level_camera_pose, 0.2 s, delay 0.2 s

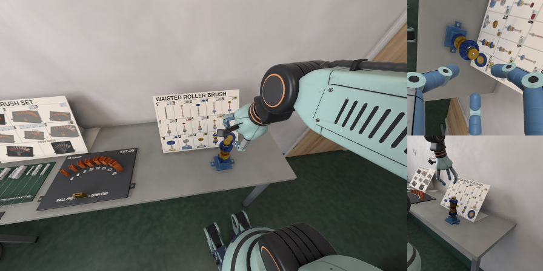R 111 341 298, -12 90 42, 10 -41 91, 51, tips 0 -34 146, 29 17 146, -29 17 146. Base. Camera 634, 0 77 64, 100 0 0
R528585325488590542510459591051t500500500i500500500m500500500 B500500500

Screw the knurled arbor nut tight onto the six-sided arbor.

done
